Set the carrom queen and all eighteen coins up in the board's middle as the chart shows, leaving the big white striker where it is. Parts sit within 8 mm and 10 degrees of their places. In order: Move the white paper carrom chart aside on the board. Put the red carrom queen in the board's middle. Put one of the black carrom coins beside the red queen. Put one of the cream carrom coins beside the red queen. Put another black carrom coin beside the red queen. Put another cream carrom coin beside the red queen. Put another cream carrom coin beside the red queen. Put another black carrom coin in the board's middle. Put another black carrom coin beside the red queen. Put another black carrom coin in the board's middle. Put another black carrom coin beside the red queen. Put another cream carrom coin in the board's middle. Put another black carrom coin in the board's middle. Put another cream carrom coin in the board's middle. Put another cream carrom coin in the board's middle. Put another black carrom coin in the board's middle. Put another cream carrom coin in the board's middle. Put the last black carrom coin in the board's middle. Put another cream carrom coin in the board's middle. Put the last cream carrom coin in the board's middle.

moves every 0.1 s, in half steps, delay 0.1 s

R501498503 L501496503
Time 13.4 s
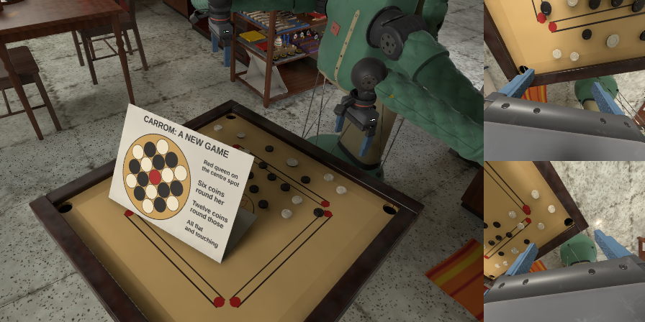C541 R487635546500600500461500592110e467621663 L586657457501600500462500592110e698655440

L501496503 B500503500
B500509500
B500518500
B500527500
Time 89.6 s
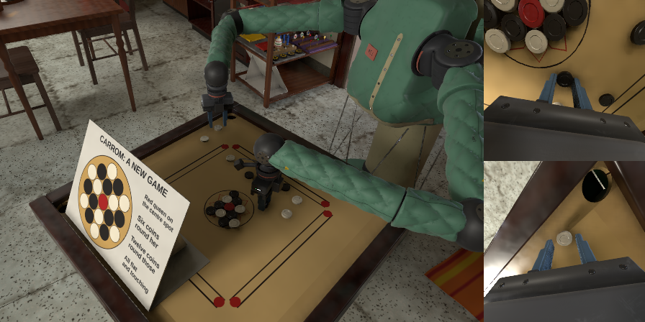C541 R484697531500600500597500523042e498643656 L525699433500600500548500588030e638648377

L490468489500492500500
L478472475500484500500
L460482458500478500500
L448492443498476499500e463500511
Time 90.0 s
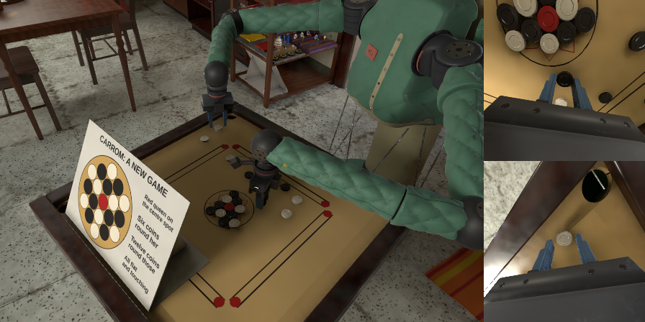C541 R484697531500600500597500523042e498643656 L520694428500600501539500592030e636647378

L453504449498476499500e465504512
L467508462499478502500e476504509
L482506480499486502500
L492502490499494502500
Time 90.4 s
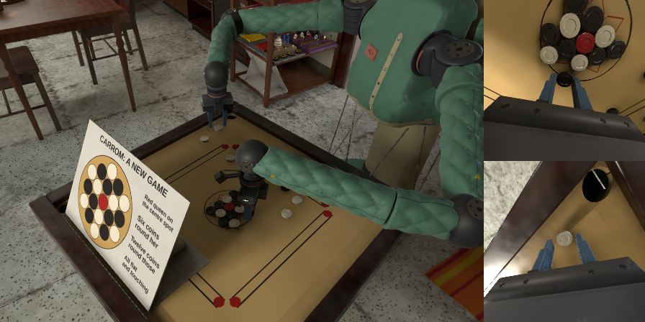C541 R484697530500600500597500523042e498642656 L512696419500600500525500597030e632647379

hold
hold
hold
R500506504 L499504502
R499512509 L498512503
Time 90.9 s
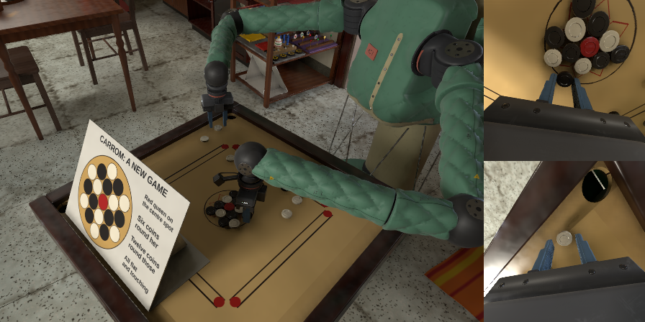C541 R484697531500600500597500523042e498643656 L512697419500600500525500597030e632647379

R499514509 L496514502
R501510505 L496510502
R501506503 L496506502
hold
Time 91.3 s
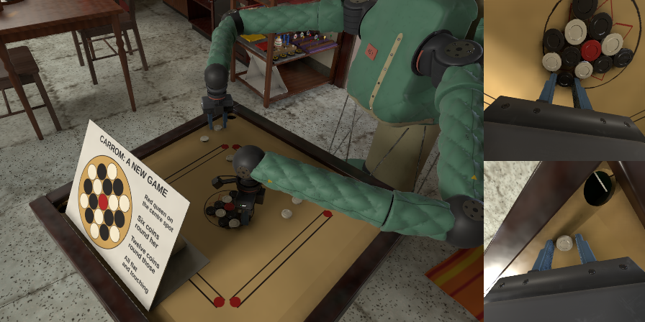C541 R484700532500600500597500523042e498644657 L511700419500600500525500597030e631648380

hold
R502498501500500500481 L502496501500500500514
L502496501500500500512
hold
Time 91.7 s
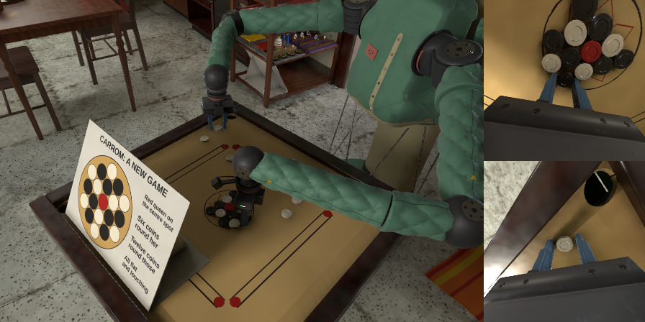C541 R484700532500600500597500523030e498644657 L511700419500600500525500597037e631648380

hold
R501496503 L503498502
R501484503500500500493 L517498499
R501472498 L532496498
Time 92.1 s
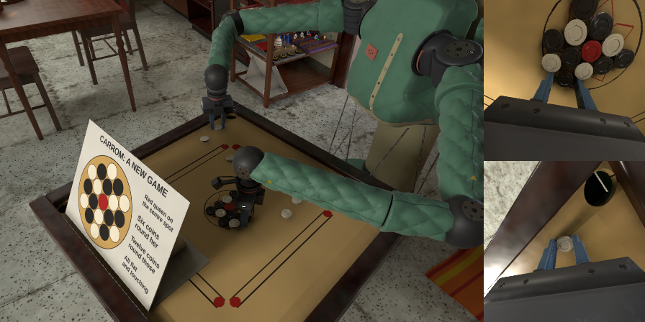C541 R484699532500600500597500523030e498644657 L512701419500600500525500597042e632648379

R503468483500494500500 L536494505
R506472466500488500500 L532496517
R508480444500486500500 L521498524
R507484425500484500500 L507498527
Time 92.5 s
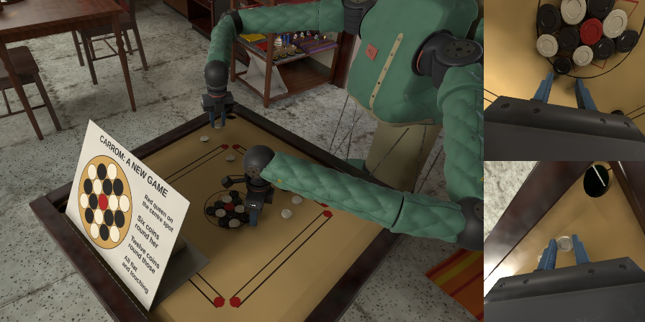C541 R484694525500600500596500529030e496642651 L518700421500600500525500597042e637648378

R510490406500482500500 L494496522
R511494395500482500500 L486496512
R514496387500480500500 L487496506
R513496389499482502500 L491494504
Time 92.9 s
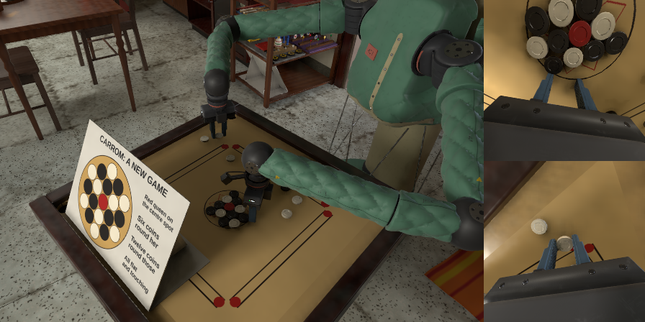C541 R486693504500600501591499542030e492642629 L516700424500600500525500597042e634649379

R511496391497482501500 L498482503
R510496392497482501500 L507472504
R511496391499482502500 L521468503500496500500
R513496389499482502500 L537470501500490500500
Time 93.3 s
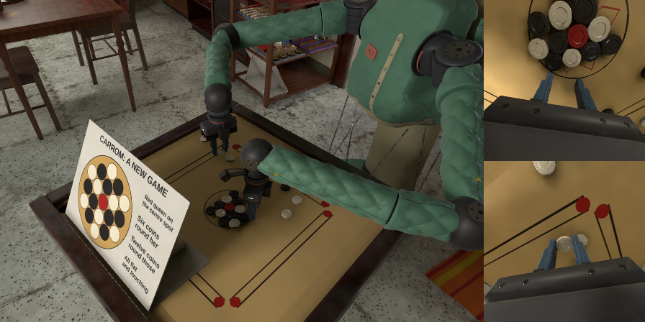C541 R488693481500600501585500553030e492642607 L517697424500600500524500597042e635648378

R513496389499480502500 L557476501500486500500
R511498391499480502500 L573482502500484500500e554488483
R512504398499482502500 L582494502500482500500
R510508413498482499500 L581504501500482500500
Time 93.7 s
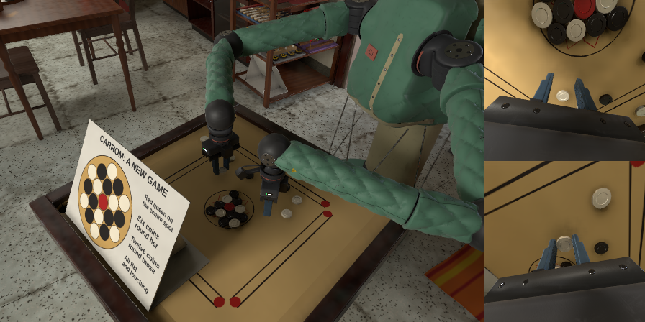C541 R491694458500600501577500564030e495641585 L531693424499600500513500599042e647645375

R508512432498484499500 L566512502501486498500
R503512455497486501500 L545512503501488498500
R501508475 L526506504
R502502489499496502500 L514502504500496500500
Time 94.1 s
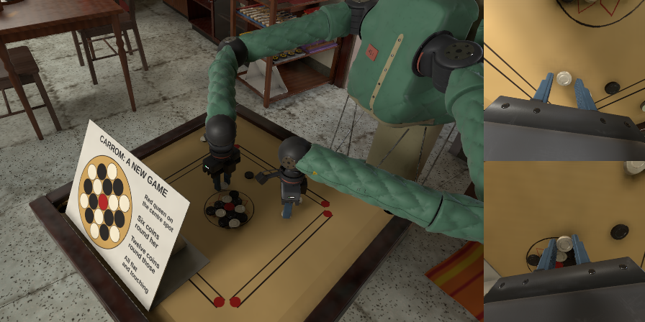C541 R492696447500600500570500571030e499641574 L541696424500600500505500600042e656645373

R501498498
R502498501
hold
hold
hold
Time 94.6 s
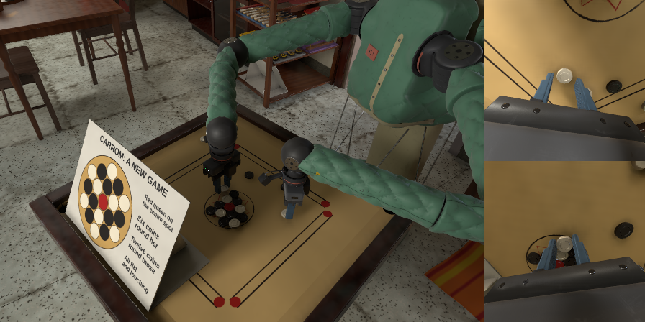C541 R492697446499600500570500572030e499641573 L542697424500600500504500600042e657645373

hold
R501496503
R500496504
hold
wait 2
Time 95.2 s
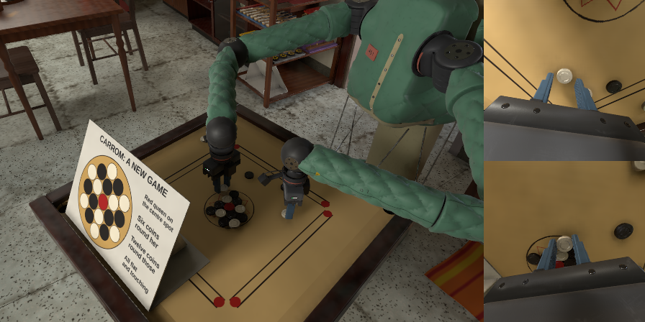C541 R492697447499600500570500572030e499641574 L542697424500600500504500600042e657645373

R503504502 L501506503
R503512502 L501512503
R504516500 L499514502
R504510498 L499508502
R504504498 L501504503
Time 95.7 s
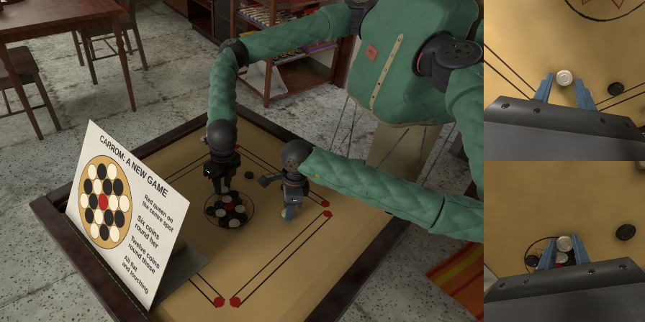C541 R492699447500600500570500572030e499642573 L541699424500600500504500600042e657646373

R503500499 L502502501
hold
hold
R502498501500500500515 L501496503498500499481
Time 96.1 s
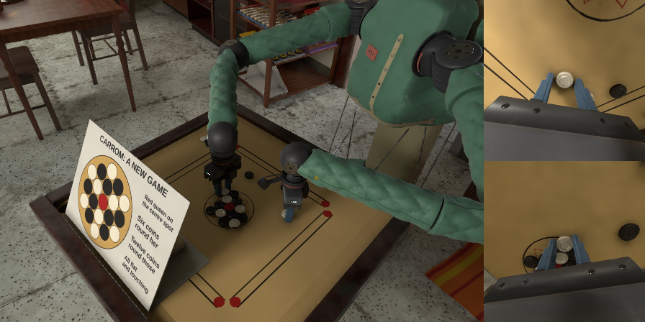C541 R492700446499600500570500572030e499643573 L541700424500600500504500600042e657646373

R502498501500500500512
hold
hold
hold
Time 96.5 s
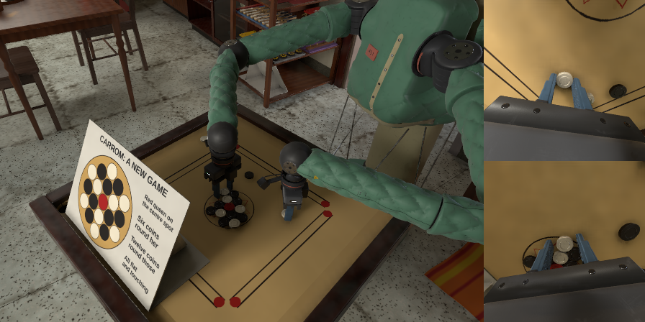C541 R493700446500600500570500572042e499643573 L541700424500600500504500600030e656646373

hold
R501494503 L501494503
R500484504 L501484503
R499472506 L501472503
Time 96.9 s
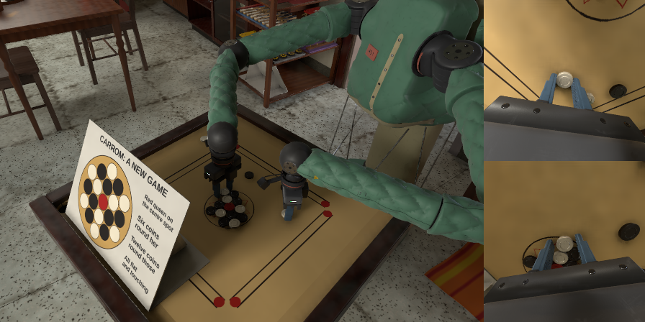C541 R493700446500600500570500572042e499642573 L541700424500600500504500600030e656646373

R496468519500498500500 L494468506500496500500
R491472534500494500500 L484470511500492500500
R482476557500492500500 L470476519500490500500
R477480575500492500500 L461482526500488500500e448504509
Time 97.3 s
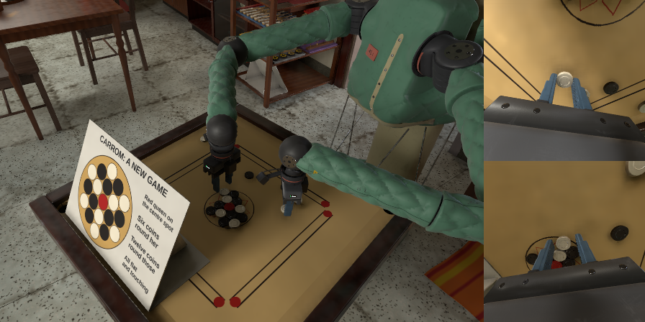C541 R491695451499600500568500573042e497640579 L539694425500600500500500600030e652645374

R475488590499492497500 L454490531500486500500e438512514
R474494599499492497500 L447492534499486502500e434516517
R472496602500492500500 L447498534499488502500
R471496604502492501500 L446496533499488502500
